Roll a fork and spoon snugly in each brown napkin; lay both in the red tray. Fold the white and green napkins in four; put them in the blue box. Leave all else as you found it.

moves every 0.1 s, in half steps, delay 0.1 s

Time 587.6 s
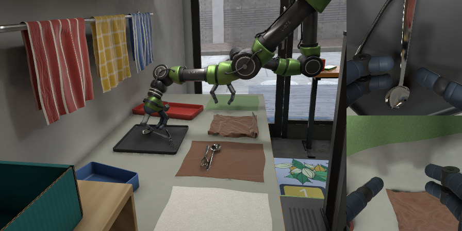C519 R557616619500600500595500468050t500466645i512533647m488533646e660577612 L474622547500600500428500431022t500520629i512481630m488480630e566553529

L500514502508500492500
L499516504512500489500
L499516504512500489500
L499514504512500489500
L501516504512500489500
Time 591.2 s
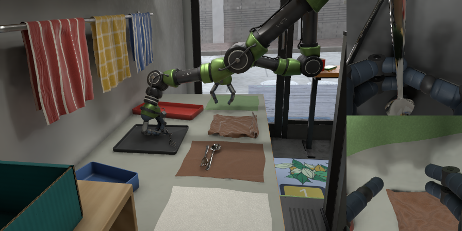C519 R557616619500600500595500468050t500466645i512533647m488533646e660577612 L473629548508599508428511431000t500506628i512494630m488494630e560548529

L502508501487500513500t500501500m500500499
Lt500506501i500495500m500495500
L502502501t500512502i500489501m500489501
Lt500514502i500487501m500487502
Lt500510501m500490501
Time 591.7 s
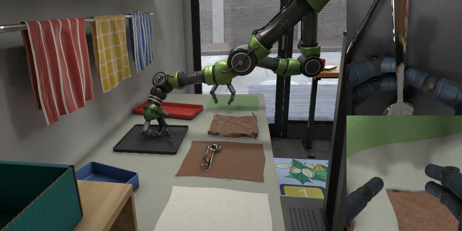C519 R557616619500600500595500468050t500466645i512533647m488533646e660577612 L473630548500600500428500431002t500510629i512491630m488491630e563550531

Lm500495500
hold
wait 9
L502498501502500500500
L502494501503500497500
L502490500507500494500
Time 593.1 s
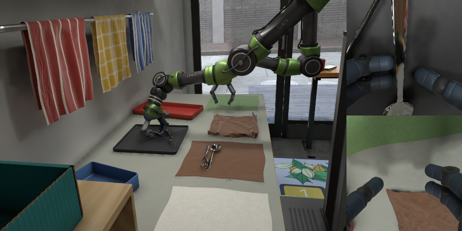C519 R557616619500600500595500468050t500466645i512533647m488533646e660577612 L473630548500600500428500431022t500520630i512481631m488481631e563550531

L500486500508500492500
L500484500508500492500
L500484502508500492500
L502488500506500492500
hold
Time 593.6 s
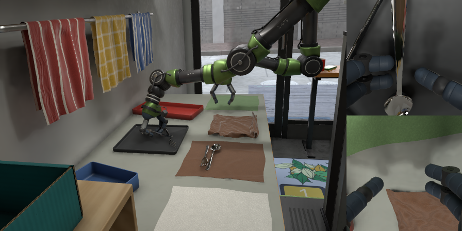C519 R557616619500600500595500468050t500466645i512533647m488533646e660577612 L473628548505600505428508431022t500520630i512481631m488481630e562549530

hold
hold
hold
L505500503500496500500t500499500i500501500m500501500
L505500505500492500500m500500501
L508500506500488500500t500497498i500502499m500502499
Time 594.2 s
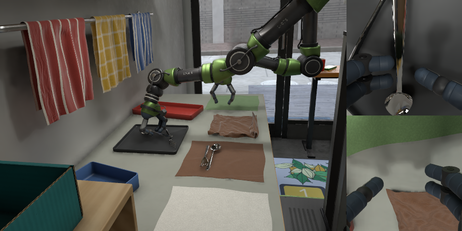C519 R557616619500600500595500468050t500466645i512533647m488533646e660577612 L473627547508599507428511431022t500520630i512481631m488481631e561549529

L508500506500488500500t500499500i500501500m500501500
Lt500498499i500502499m500502499
Lt500497499i500502499m500502499
Lt500500501i500501500m500501500
Lt500497501i500504501m500503501
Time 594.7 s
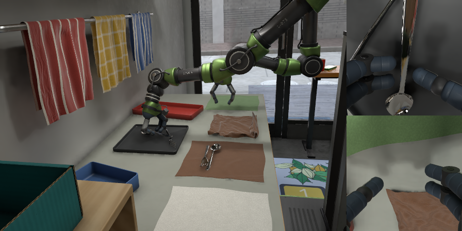C519 R557616619500600500595500468050t500466645i512533647m488533646e660577612 L474627548507599508433511426016t500517628i512484630m488483630e561548530

Lt500496501i500504501m500504501
Lt500495500i500505500m500505500
Lt500495500i500505500m500505500
Lt500495500i500505500m500505500
Lt500495500i500505500m500505500
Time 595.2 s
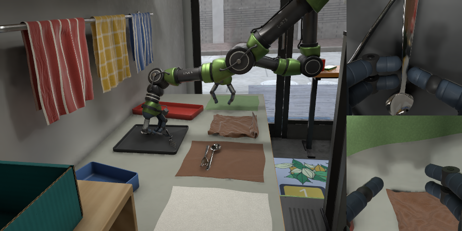C519 R557616619500600500595500468050t500466645i512533647m488533646e660577612 L474627548507599508433511426006t500512630i512489631m488489631e561548530

Lt500500499i500500499m500505500
Lt500499499i500502499m500501499
Lt500496497i500503498m500502498
L502502501m500501498
hold
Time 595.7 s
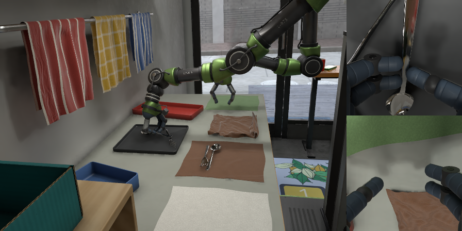C519 R557616619500600500595500468050t500466645i512533647m488533646e660577612 L474627548507599508433511426003t500510629i512490631m488491630e561548530

hold
Lt500494497i500505498m500504498
Lt500490494i500508495m500507496
Lt500489492i500510494m500509495
Lt500490493
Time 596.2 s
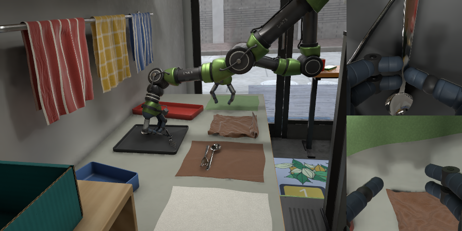C519 R557616619500600500595500468050t500466645i512533647m488533646e660577612 L474626548507599508433511426000t500507627i512491630m488492630e561548530

L504498501t500495498i500507497m500505498
L504492501t500497499i500504499m500503499
L502486501t500500501i500501501m500500501
L502482501
L502482501
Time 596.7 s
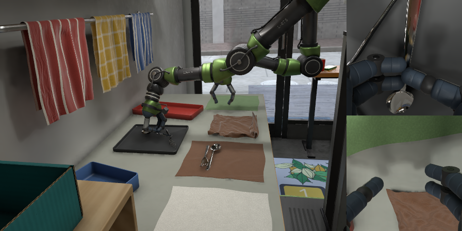C519 R557616619500600500595500468050t500466645i512533647m488533646e660577612 L474625548507599508433511426000t500506627i512493629m488494629e561549530

L502482501t500499500i500501500m500501499
L502482501
L502482501i500502499m500502499
Lt500498499
Lt500497499i500503499m500503499
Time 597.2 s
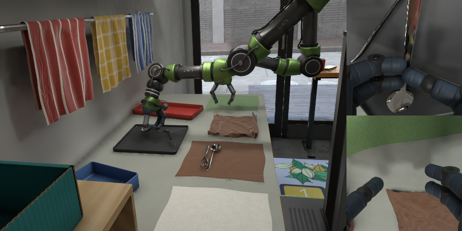C519 R557616619500600500595500468050t500466645i512533647m488533646e660577612 L474621548507599508433511426000t500506628i512494630m488493630e562550529

Lt500496498m500503498
Li500504499m500504498
Lt500495497i500505498
hold
L505496503498502500500t500494496i500506497m500505497
L511488504494506501500
